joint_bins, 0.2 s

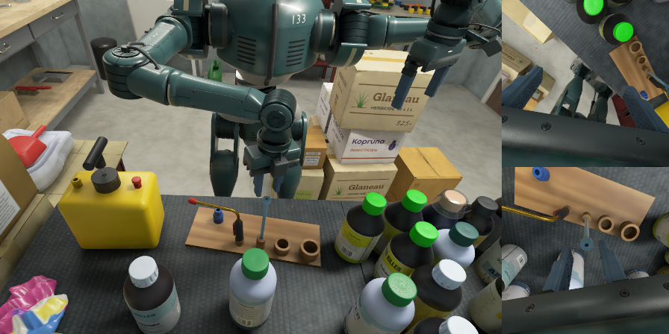R joints 89 16 -93 94 -91 87 56, 435 -7 246, -1 -1 -100, -37 93 0, 36. L joints 121 73 -90 122 -66 110 -95, 327 307 438, 1 0 -100, 52 -85 0, 110. Torso joints 445. Base. Camera 908 -79 731, -75 5 -66, 1 100 6

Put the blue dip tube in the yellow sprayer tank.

127 125 128 125 127 128 128 83 128 128 128 128 128 128 128 255 128 128 128 128
